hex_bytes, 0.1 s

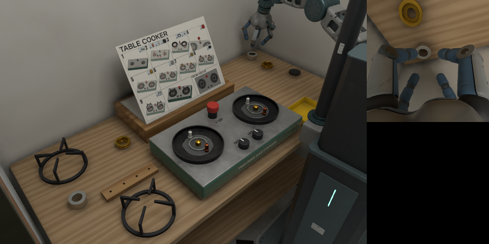R 349 705 1496, -9 98 20, -91 -16 37, 64, tips 0 -41 158, 41 0 158, 0 42 158, -41 0 158. Base. Camera 832, -1 64 77, 100 2 0

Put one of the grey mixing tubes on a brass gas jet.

7BC7F18AA7FA7FF812993800800800800800800800800800800800800800800800
